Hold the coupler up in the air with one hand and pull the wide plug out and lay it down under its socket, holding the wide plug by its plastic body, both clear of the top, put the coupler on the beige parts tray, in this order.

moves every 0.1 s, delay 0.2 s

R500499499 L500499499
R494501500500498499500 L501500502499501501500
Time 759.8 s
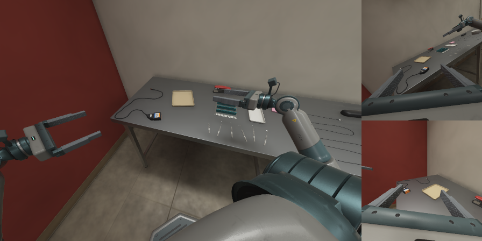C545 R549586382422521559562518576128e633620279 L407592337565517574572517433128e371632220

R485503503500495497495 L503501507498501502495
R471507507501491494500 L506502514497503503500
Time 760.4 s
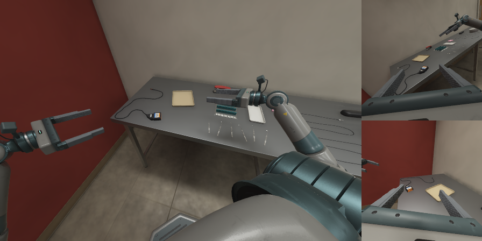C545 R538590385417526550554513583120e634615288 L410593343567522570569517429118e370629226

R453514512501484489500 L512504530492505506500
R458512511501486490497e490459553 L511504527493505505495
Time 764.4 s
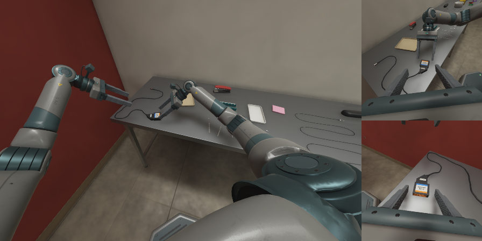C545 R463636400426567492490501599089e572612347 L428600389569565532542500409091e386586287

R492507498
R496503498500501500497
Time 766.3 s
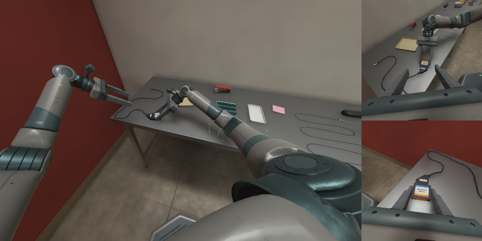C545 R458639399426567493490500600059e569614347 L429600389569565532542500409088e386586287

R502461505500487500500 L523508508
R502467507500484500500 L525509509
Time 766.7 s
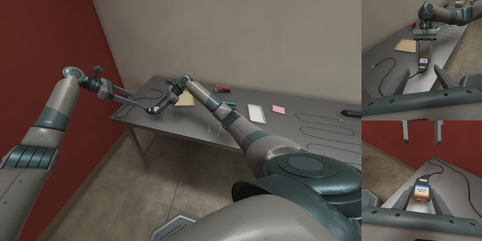C545 R459627401427567485480500598059e566608351 L436603392569564532542500409083e389587289

R502481505500486500500 L517505505
R502485503500489500500 L512504503
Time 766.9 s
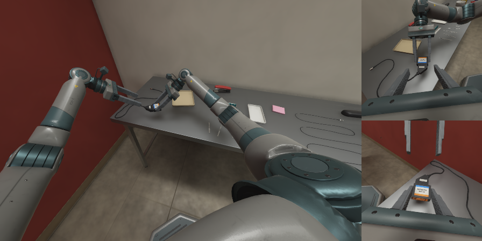C545 R459623402429567477470500595059e562603355 L440604394569564532542500409079e392587290

L507502501
R500495500501497500500
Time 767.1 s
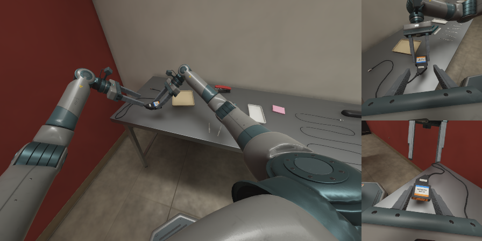C545 R460620403431567471462500592059e557598357 L443605395569564532542500409079e394587291

R500498499
hold
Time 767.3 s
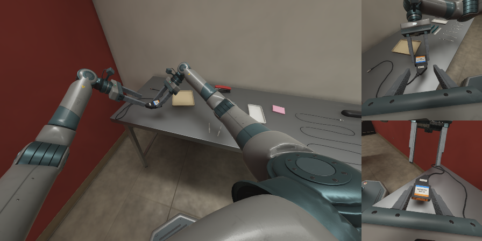C545 R460619404433567469458501591059e555596358 L444606395569564532542500409079e395587292

hold
L505504501
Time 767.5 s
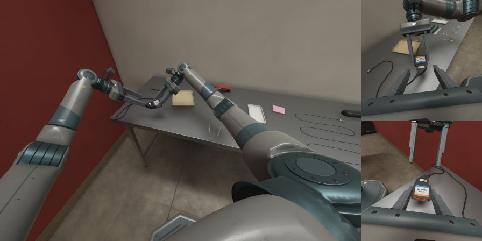C545 R460618404433567469458500591059e555595359 L444606395569564532542500409079e395587292

L510511503500500500497
L515518506
L517521507e520507507
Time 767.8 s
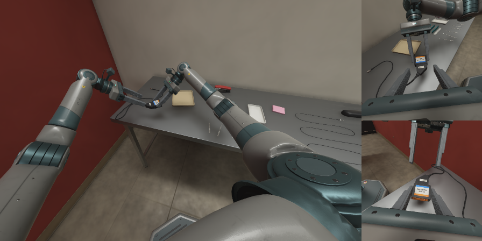C545 R460618404433567469458500591059e555595359 L444606396569564532542500409079e396588292

L517520507
L515517505
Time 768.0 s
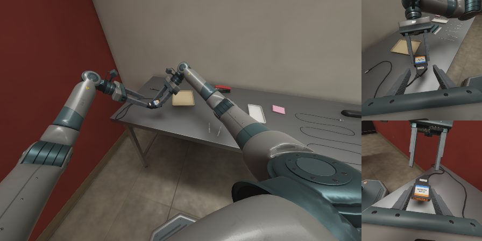C545 R460618404433567469458500591059e555595359 L447610397569564532542500409076e398588293

L512513504
L508510502
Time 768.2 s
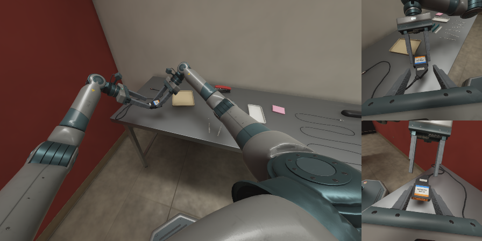C545 R460619404433567469458500591059e555595358 L450614398570564532542500409076e401590293

L505506501
L502502499
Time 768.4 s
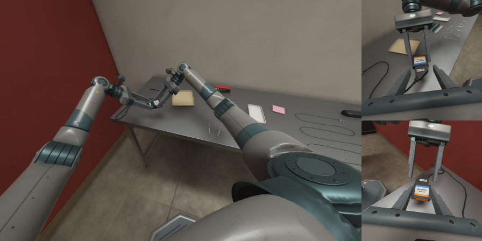C545 R460619404433567469458500591059e555595358 L452616399569564532542500409076e403591294

hold
hold
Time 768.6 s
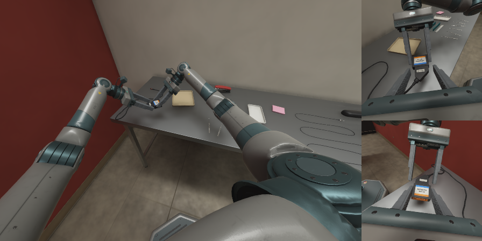C545 R460619404433567469458500591059e555595358 L453618400569564532542500409076e404592294

L500498498500500499460
L500498498500501499460
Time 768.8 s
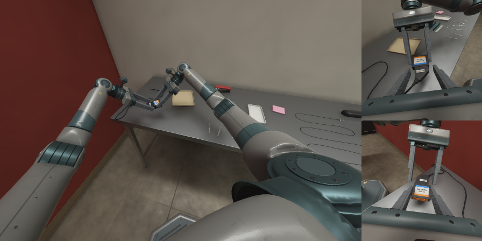C545 R460619404433567469458500591059e555595358 L454618400569564532542500409076e404592294

L500499498500501500460
L500498498501500500490
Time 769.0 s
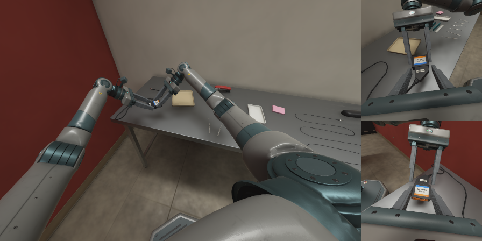C545 R460619404433567469458500591059e555595358 L454618400570564532542500409052e404592294

L500499498500500500490
L500499498500500500490
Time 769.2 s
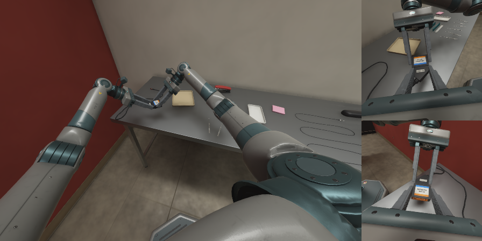C545 R460619404433567469458500591059e555595358 L454618400570564532542500409046e404591295

hold
hold
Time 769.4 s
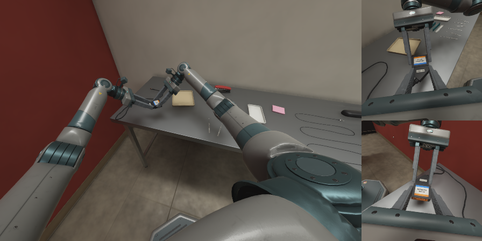C545 R460619404433567469458500591059e555595358 L454618400570564532542500409046e404592294

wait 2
L497498497
L494499495
L491499494
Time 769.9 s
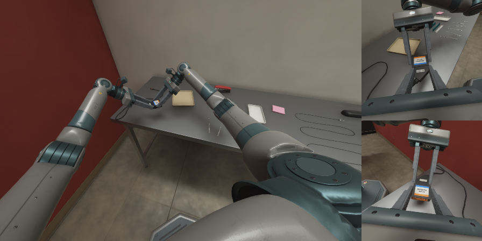C545 R460619404433567469458500591059e555595358 L454618400570564532542500409046e404591295

L488499493
R502498500500500500500 L485499492
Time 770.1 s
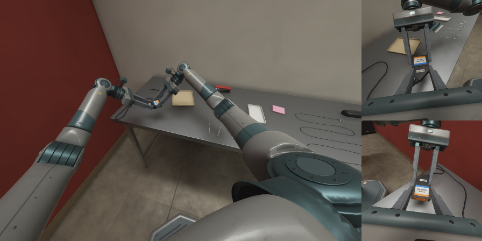C545 R459619403433567469458500591059e555595358 L453618400570564532542500409046e404592294

L482499491
R506499502 L480499490
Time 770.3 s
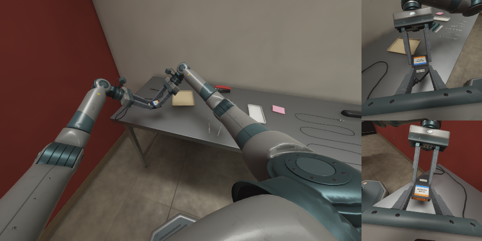C545 R459619403432566468458500591059e554596358 L452618399570563532542500409046e403592294

L478500490
L481500491
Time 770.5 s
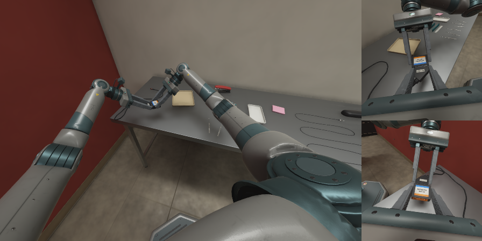C545 R458618402432565468457500590059e554596358 L451618399571563532541500409046e402593293

hold
hold
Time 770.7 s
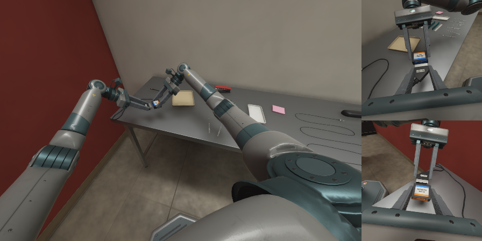C545 R460619404432567469458500591059e555596358 L447618397570564532542500409046e400593292

hold
L501509499
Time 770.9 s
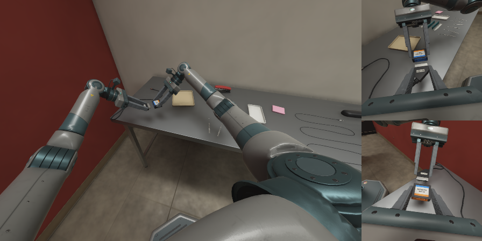C545 R460619404433567469458500591059e555595359 L446618397570564532542500409046e399593291

L502520500
L506533503
L510540508
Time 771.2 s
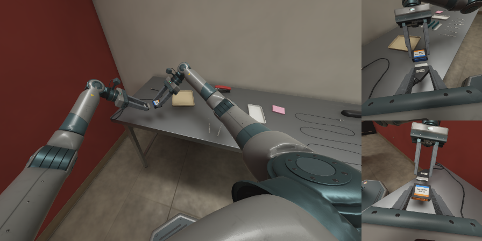C545 R460619404433567469458500591059e555595358 L446619397570564532542500409046e399593291

L514541511
L515537512
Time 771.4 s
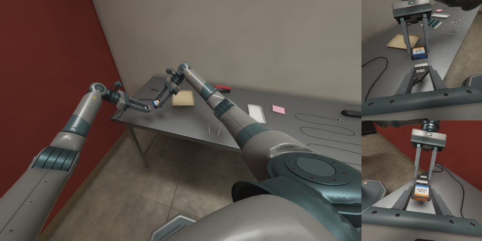C545 R460619404433567469458500591059e555595359 L447624397570564532541500409046e400595291

L510529508
L505521503
